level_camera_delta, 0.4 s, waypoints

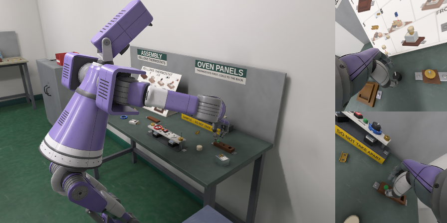R 276 635 1217, 0 100 0, 76 0 65, 30, tips 15 24 124, 23 69 126, 7 69 125, -10 40 66. L -308 647 1773, 0 100 0, -34 0 -94, 40, tips 15 -19 124, 24 -74 125, 6 -74 125, -10 -41 66. Base. Camera 1493, 0 37 93, 100 0 0

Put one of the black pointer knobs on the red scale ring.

R500500500500500500501t500500500i500500500m500500500r500500500 L501524498500500501501t500500500i500501500m500500500r500500499 B500500500
